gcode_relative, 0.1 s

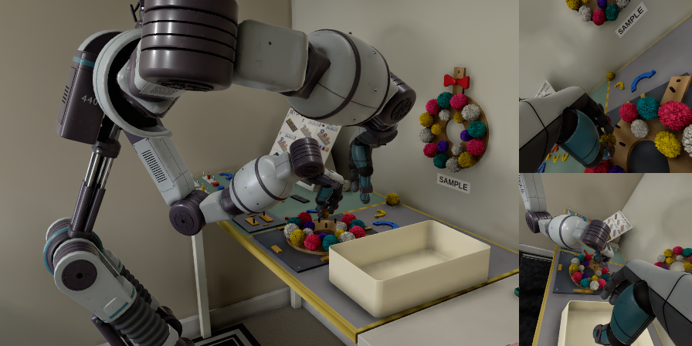R 438 -452 260, 0 0 -100, 50 86 0, 49, tips 21 23 153, 33 93 154, 9 93 154. L 562 -119 78, 2 31 -95, -92 -38 -14, 15, tips 22 -39 153, 34 -73 154, 9 -75 154. Base. Camera -213 -1272 620, 42 86 -29, 89 -45 -5

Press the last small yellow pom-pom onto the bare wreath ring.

T1 G91 G1 X0.0 Y0.0 Z0.0 A0.0 B0.0 C0.0 S49.2
T2 G91 G1 X0.3 Y-1.5 Z-3.9 A-0.1 B-0.2 C0.1 S0.3
